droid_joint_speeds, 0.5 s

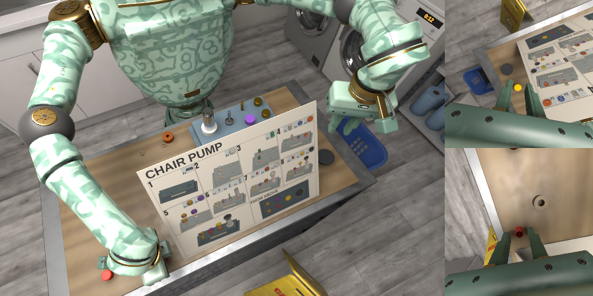R joints 100 24 -117 49 134 -85 136, 631 -265 44, 0 0 -100, -100 -1 0, 33. L joints 105 33 -77 73 142 -136 58, 571 233 255, 0 -1 -100, -55 -84 1, 24. Torso joints 319. Base. Camera 754 -124 729, -45 17 -87, 40 92 -3

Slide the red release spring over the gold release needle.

[-0.04, -0.01, 0.01, -0.03, -0.02, 0.03, -0.02, 0.70, 0.00, 0.00, 0.00, 0.00, 0.00, 0.00, 0.00, 0.79, 0.000, 0.000, 0.000, 0.000]
